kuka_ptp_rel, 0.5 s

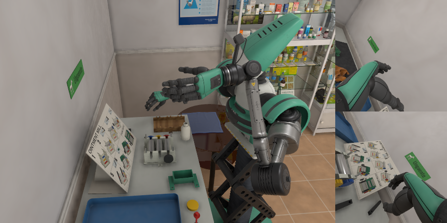R joints -48 42 42 131 62 -23 -29, 407 -411 198, 62 -17 -77, 76 40 52, 45, tips 15 16 124, 23 77 125, 7 77 125, -10 41 66, -21 39 60. L joints 78 46 -17 126 43 -95 124, 460 193 672, 74 -66 -11, -66 -75 4, 96, tips 15 12 123, 21 -106 124, 4 -106 125, -13 -107 122, -28 -104 102. Torso joints 330. Base. Camera 674 843 986, -24 -81 -53, -96 29 -2

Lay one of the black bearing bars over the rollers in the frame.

R: PTP_REL {A1 0.54, A2 -0.20, A3 -0.34, A4 0.30, A5 -1.01, A6 -0.53, A7 0.65}
R: GRIP(45.2)
L: PTP_REL {A1 -0.58, A2 0.36, A3 0.54, A4 -0.08, A5 0.25, A6 0.42, A7 -0.23}
SET_base({forward -8.0, left -76.6, turn_left -0.93})
